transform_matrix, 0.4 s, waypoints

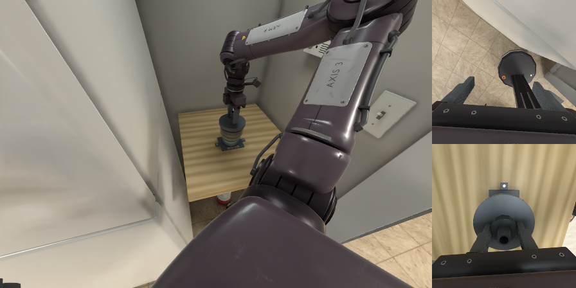R 357 -555 159, 0 0 -100, -82 57 0, 47. L 322 146 269, 0 0 -100, -18 -98 0, 110. Base. Head -54 45. Camera 102 -68 528, 41 -58 -70, -81 -58 0
right matrix: -0.568 -0.823 -0.003 0.357 -0.823 0.568 0.003 -0.555 -0.001 0.004 -1.000 0.159; gripper: 0.047
left matrix: 0.984 -0.175 -0.003 0.322 -0.175 -0.984 0.002 0.146 -0.003 -0.002 -1.000 0.269; gripper: 0.110
base: 0.000 0.000 0.000
head: -0.950 0.777

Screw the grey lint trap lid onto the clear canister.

right matrix: -0.568 -0.823 0.001 0.356 -0.823 0.568 0.002 -0.554 -0.003 0.000 -1.000 0.146; gripper: 0.037
left matrix: 0.984 -0.175 -0.003 0.321 -0.175 -0.984 0.002 0.146 -0.003 -0.001 -1.000 0.269
head: -0.949 0.777
